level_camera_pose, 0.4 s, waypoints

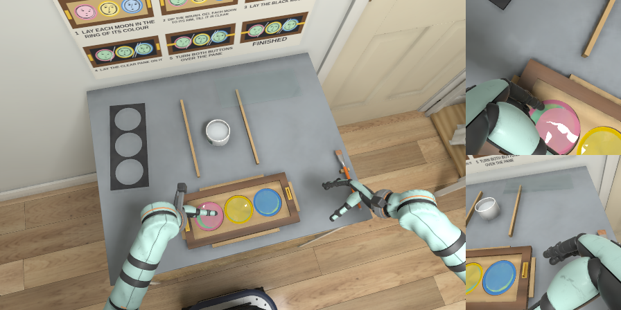R 296 836 205, -74 63 -23, 5 39 92, 81, tips 13 -10 103, 18 89 104, 3 90 105. L -22 932 193, 82 56 14, 57 -79 -22, 55, tips 13 10 104, 13 -80 107, 5 -37 62. Base. Camera 980, 6 93 36, 100 -6 0
R574709301426563477505539592081t500500500i500500500m500500500 L494733298582556514557421478055t500500500i500500500m500500500 B500500500

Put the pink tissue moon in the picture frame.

L490726300582556514558421478065t500501500i500482494
